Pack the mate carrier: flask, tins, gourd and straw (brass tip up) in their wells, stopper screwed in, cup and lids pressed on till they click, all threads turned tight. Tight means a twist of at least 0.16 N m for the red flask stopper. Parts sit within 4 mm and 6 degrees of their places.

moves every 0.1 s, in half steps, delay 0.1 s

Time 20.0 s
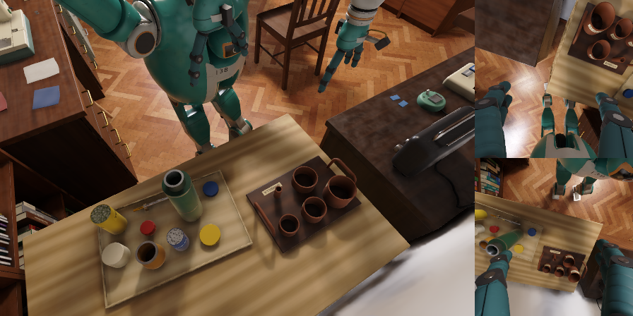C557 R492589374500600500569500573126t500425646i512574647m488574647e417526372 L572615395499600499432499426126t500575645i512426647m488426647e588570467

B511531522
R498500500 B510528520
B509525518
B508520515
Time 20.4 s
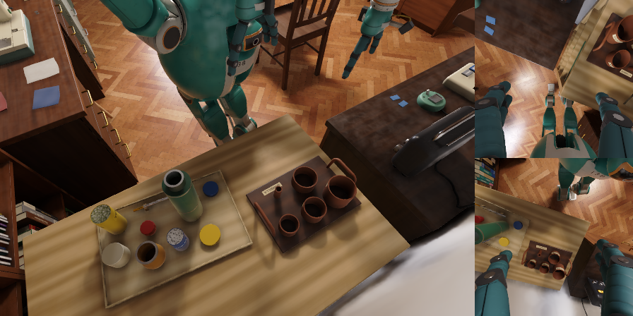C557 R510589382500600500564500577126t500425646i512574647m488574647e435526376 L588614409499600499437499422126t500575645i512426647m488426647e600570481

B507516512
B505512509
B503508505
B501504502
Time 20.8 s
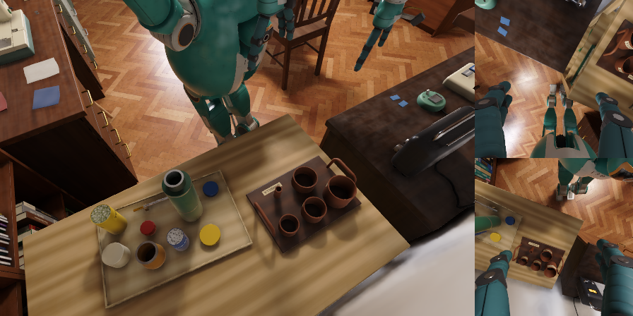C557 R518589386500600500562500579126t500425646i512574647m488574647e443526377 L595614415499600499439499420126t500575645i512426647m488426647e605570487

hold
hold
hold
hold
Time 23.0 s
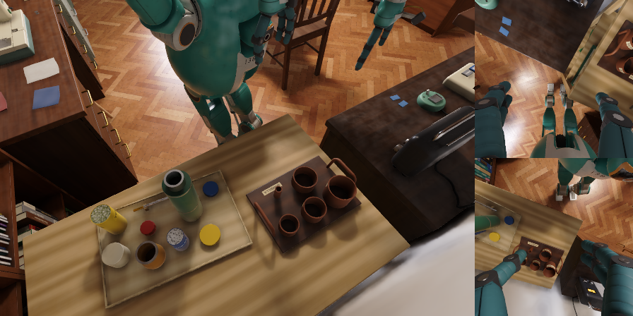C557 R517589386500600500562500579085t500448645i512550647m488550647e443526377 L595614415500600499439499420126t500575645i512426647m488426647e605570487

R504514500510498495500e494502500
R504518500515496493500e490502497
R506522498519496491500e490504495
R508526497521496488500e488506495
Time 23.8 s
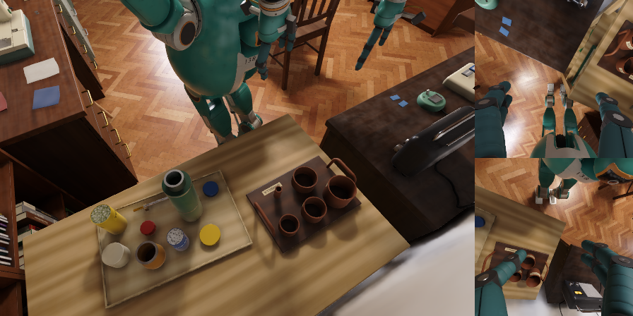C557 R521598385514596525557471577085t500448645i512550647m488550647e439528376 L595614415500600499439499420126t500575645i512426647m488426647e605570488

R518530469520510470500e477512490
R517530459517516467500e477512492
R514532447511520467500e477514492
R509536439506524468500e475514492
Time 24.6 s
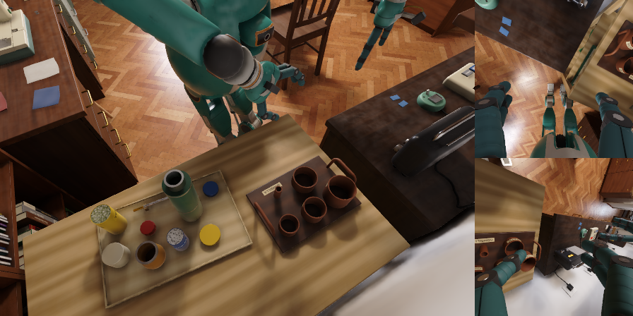C557 R525615361564572525553434554085t500448645i512550647m488550647e428535371 L595614415500600499439499420126t500575645i512426647m488426647e605570487

R458556420489534493500e478514494
R447560428488534499500e480512496
R443560437488532505500e482510499
R440558449487528509500e486510499
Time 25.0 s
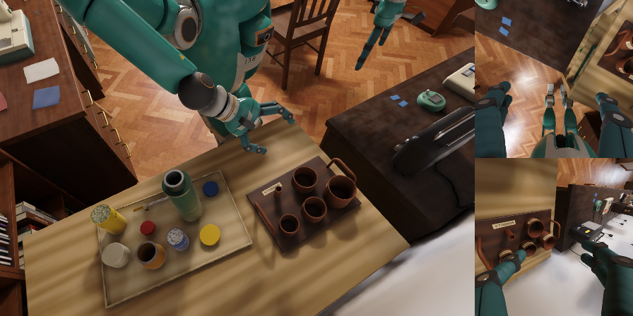C557 R515627343571571501563436545085t500448645i512550647m488550647e423538370 L595614415500600499439499420126t500575645i512426647m488426647e605570488

R441552457489524509500e488508499
R444544468493520511500e490506499
R454538476495516512500e492506497
R465530485495510510500e496504498
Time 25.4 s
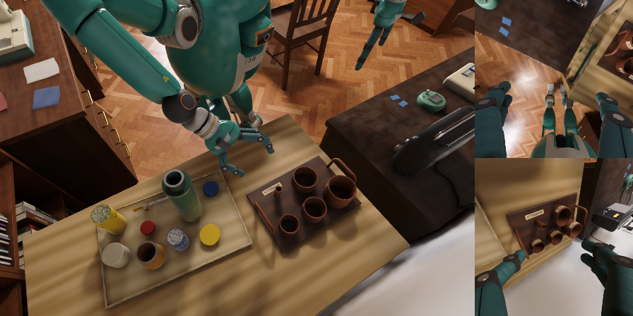C557 R502638335564575485574444537085t500448645i512550647m488550647e420540369 L595614415500600499439499420126t500575645i512426647m488426647e605570488

R477520492498506506500e498502500
R488508497
R496502500500502502500
hold
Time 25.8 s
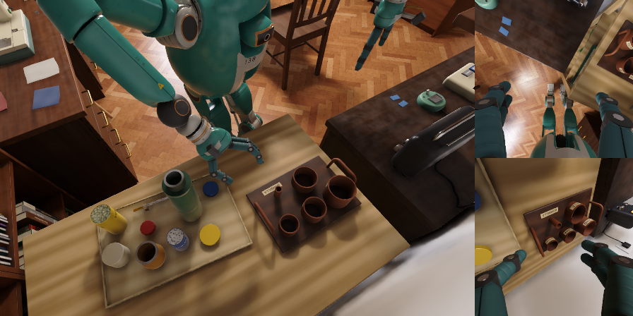C557 R498642333561577481577447535085t500448645i512550647m488550647e420541369 L595614415500600499439499420126t500575645i512426647m488426647e605570487

R500500500
hold
hold
R500498494498502498500
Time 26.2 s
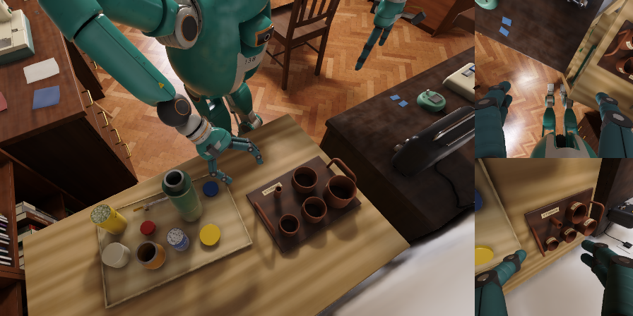C557 R498642333560578481578448534085t500448645i512550647m488550647e420541369 L595614415500600499439499420126t500575645i512426647m488426647e605570487

R499494482496506498500
R496488470492512497500
R495484458490516497500
R492482447490520497500
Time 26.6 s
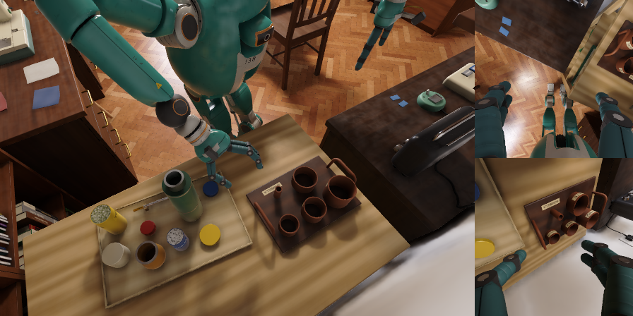C557 R497640326560575472580448531085t500448645i512550647m488550647e418542370 L595614415500600499439499420126t500575645i512426647m488426647e605570487

R483480440490524499500e482510501
R475480438490528501500e476516502
R469484439492530503500e476518500
R462490441496532506500e478522498
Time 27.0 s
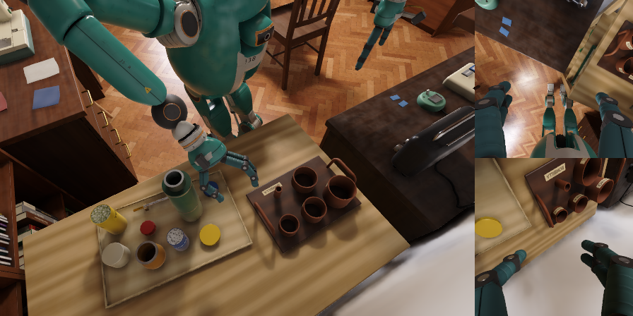C557 R492636313552573456585450517085t500448645i512550647m488550647e414544370 L595615415500600499439499420126t500575645i512426647m488426647e605570487

R458492449501532508500e476522500
R455502464509532511500e478524496
R457506481515528513500e480524496
R462510495521522514500e482526495
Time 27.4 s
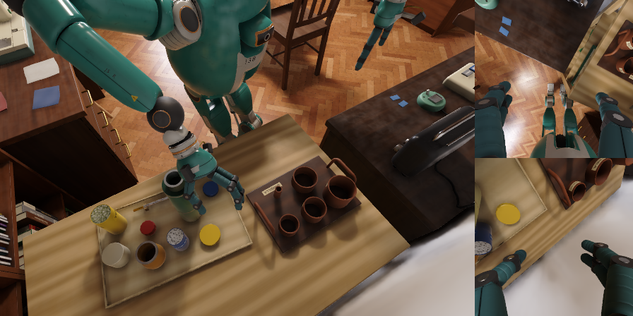C557 R482635304535579450590457494085t500448645i512550647m488550647e409549369 L595614415500600499439499420126t500575645i512426647m488426647e605570488

R467514509529518512500e485526493
R463502513531516514500e486520497
R453486514527514520500e488516501
R449472512522512522500e488510503
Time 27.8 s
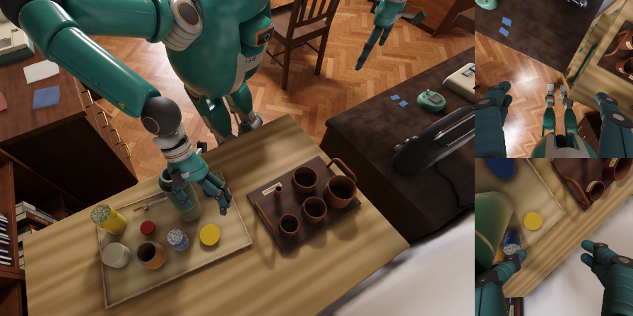C557 R473636307519592465592471475085t500448645i512550647m488550647e406554369 L595615415500600499439499420126t500575645i512426647m488426647e605570487

R451462514523508520500e490506505
R456462523525506518500e492508503
R462464529525504516500e492508503
R468464530523502512500e492506503
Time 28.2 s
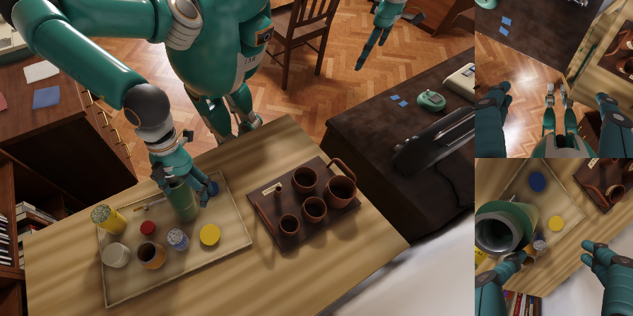C557 R464629311506598479594487468085t500448645i512550647m488550647e404555370 L595615415499600499439499420126t500575645i512426647m488426647e605570487

R474468530521498508500e494506502
R480472529520498506500e496506502
R484476523518498505500e498504500
R489482517514498503500e498504500
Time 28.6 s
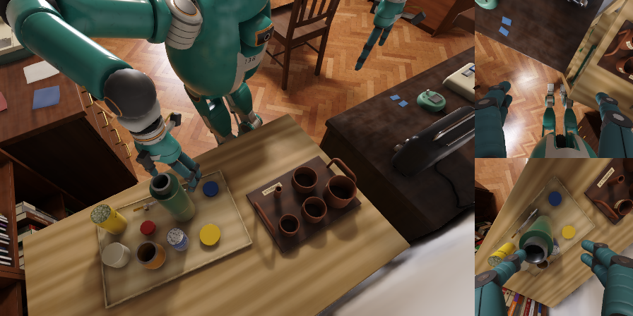C557 R458622319500600496595498467085t500448645i512550647m488550647e402557371 L595615415500600499439499420126t500575645i512426647m488426647e605570487

R493488511508498501500
hold
R500498500
hold
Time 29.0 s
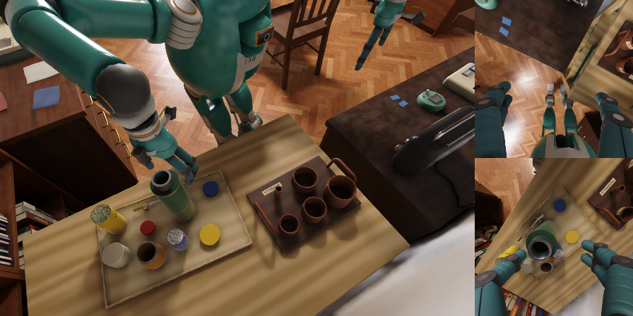C557 R457620320500600500595500468085t500448645i512550647m488550647e402557371 L595614415500600499439499420126t500575645i512426647m488426647e605570487

hold
hold
hold
hold
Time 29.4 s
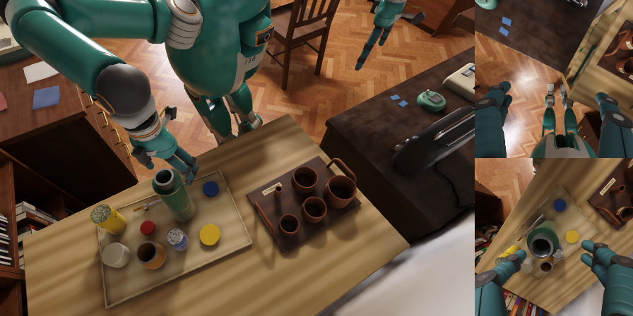C557 R457620320500600500595500468085t500448645i512550647m488550647e402557371 L595614415500600499439499420126t500575645i512426647m488426647e605570487

hold
hold
hold
hold
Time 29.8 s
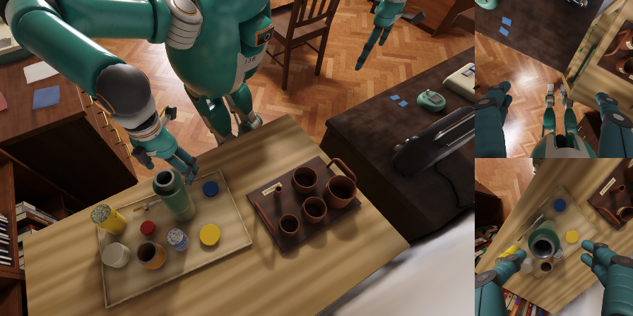C557 R457620320500600500595500468085t500448645i512550647m488550647e402557371 L595614415500600499439499420126t500575645i512426647m488426647e605570487

hold
hold
hold
hold
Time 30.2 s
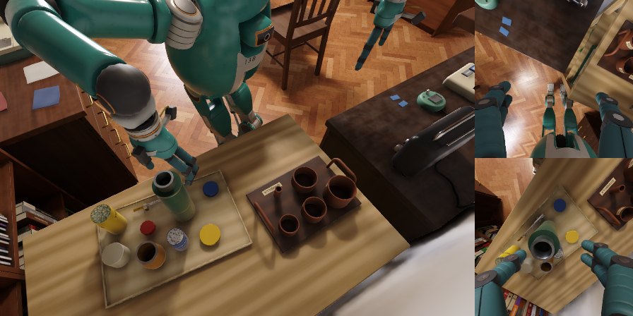C557 R457620320500600500595500468085t500448645i512550647m488550647e402557371 L595614415500600499439499420126t500575645i512426647m488426647e605570487

hold
hold
hold
hold
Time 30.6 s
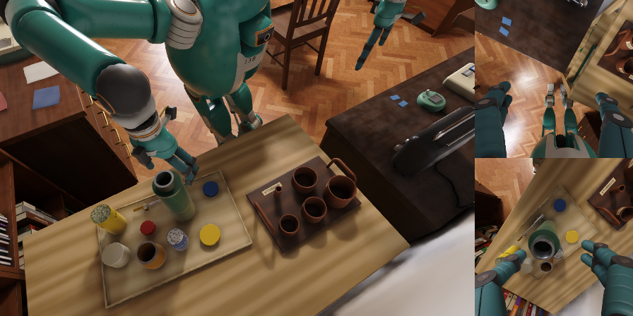C557 R457620320500600500595500468085t500448645i512550647m488550647e402557371 L595614415500600499439499420126t500575645i512426647m488426647e605570487

hold
R498494500
R498488502500496500500
R492488501500488500500
R486492499500482500500
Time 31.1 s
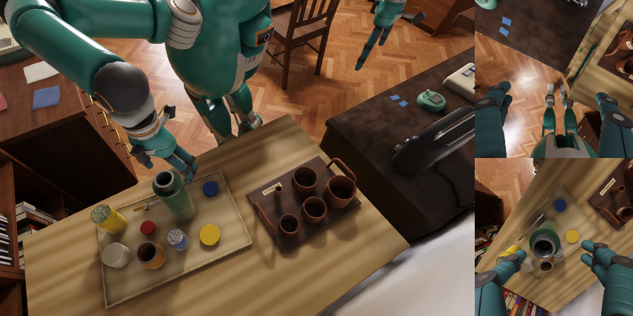C557 R457619320500600500595500469085t500448645i512550647m488550647e402557371 L595614415500600499439499420126t500575645i512426647m488426647e605570487

R480500498500476500500
R478508500500472500500
R482510501500476500500
R490508499500484500500
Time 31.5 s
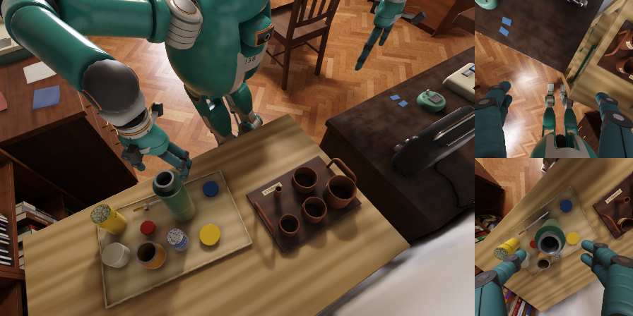C557 R452619320500600500599500489085t500448645i512550647m488550647e400556374 L595614415500600499439499420126t500575645i512426647m488426647e605570487

R496506500500492500500
hold
hold
hold
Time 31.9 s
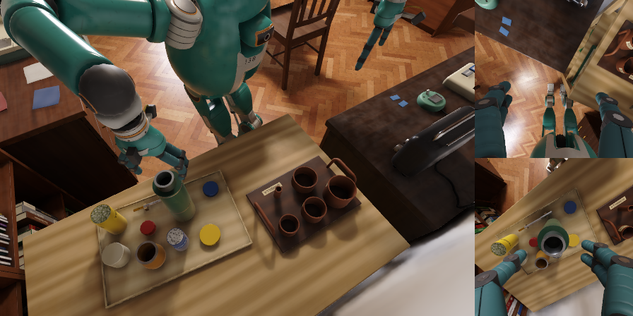C557 R451620320500600500600500494085t500448645i512550647m488550647e400556374 L595614415500600499439499420126t500575645i512426647m488426647e605570487

hold
R498504500500494500500t500504500i500498500m500498500
R498512500500488500500t500513500i500492500m500492500
R498522500500482500500t500506500i500497500m500497500
R498530500500478500500t500513500i500490500m500490500
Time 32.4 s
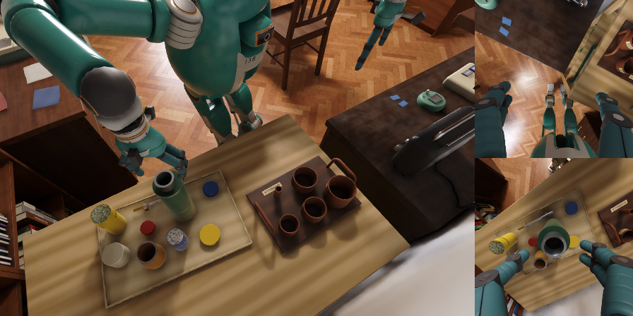C557 R451622320500600500600500502072t500457645i512546647m488546647e400557374 L595614415500600499439499420126t500575645i512426647m488426647e605570487

R498542500500482500500t500494500i500503500m500503500
R498550498500490500500
R500552498
R502548500t500499500i500499500m500499500
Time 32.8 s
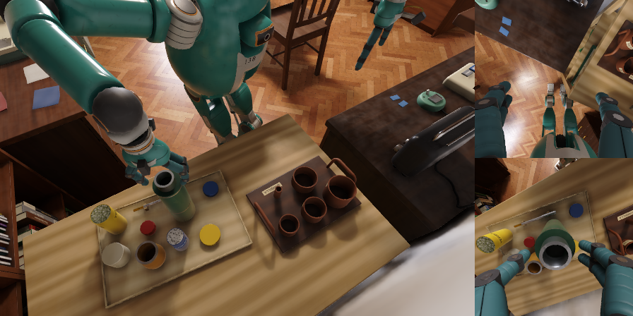C557 R450631320500600500599500511077t500453646i512547647m488547647e400557373 L595614415500600499439499420126t500575645i512426647m488426647e605570487

R500534502
R500518500
R500508500
hold
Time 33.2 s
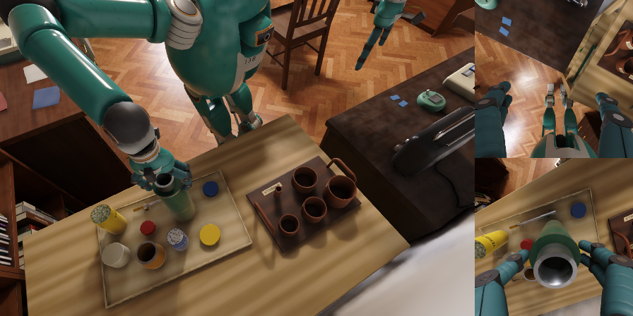C557 R451638320500600500599500511076t500453646i512546647m488546647e401557372 L595614415500600499439499420126t500575645i512426647m488426647e605570487

hold
Rt500504500i500497500m500497500
Ri500496500m500496500
Rt500504500i500496500m500496500
Rt500504500i500495500m500496500
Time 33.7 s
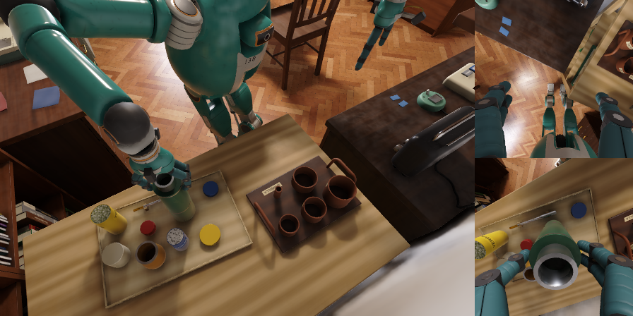C557 R451638320500600500599500511069t500457646i512542647m488543647e401557372 L595614415500600499439499420126t500575645i512426647m488426647e605570487

Rt500504500i500495500m500500499
Rt500500499i500500499
Rt500512498i500491499m500490499
Rt500525495i500481497m500480498
Rt500533491i500473495m500473495
R500492500
R500486500t500534490i500472494m500472495
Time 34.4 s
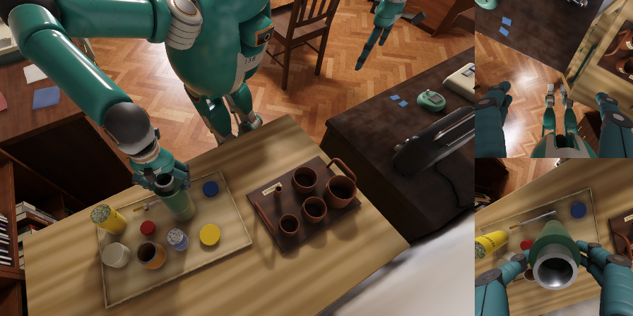C557 R450638320500600501599500511063t500460645i512540647m488541646e401557372 L595614415500600499439499420126t500575645i512426647m488426647e605570487

R500474498
R500466500m500472494
R500464500e494504506
R500470500
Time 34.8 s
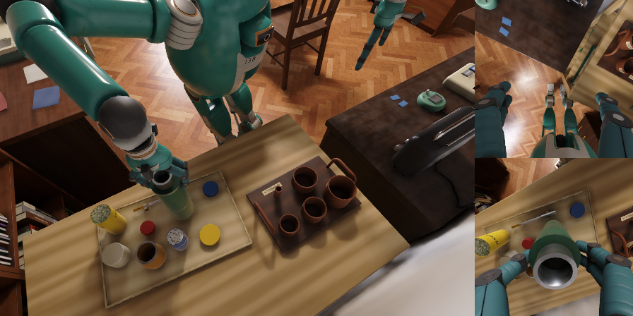C557 R450633320500600501599500511063t500460645i512539647m488540647e401557373 L595614415500600499439499420126t500575645i512426647m488426647e605570487

R500482500
hold
hold
R512492503
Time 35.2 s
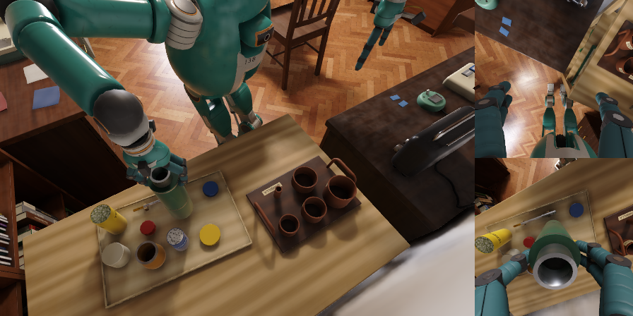C557 R450631320500600500599500511063t500460645i512539647m488540647e400558373 L595614415500600499439499420126t500575645i512426647m488426647e605570487

R526486504500498500500
R546478506500494500500
R564470507498492500500
R581464510500492500500
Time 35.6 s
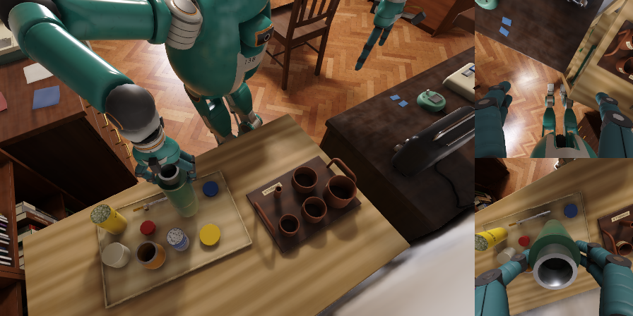C557 R458628321500600500599500514063t500460645i512539647m488540647e402558370 L595614415500600499439499420126t500575645i512426647m488426647e605570487

R589460511500492500500
R596458509500490500500
R596460509500490500500
R596462509500490500500
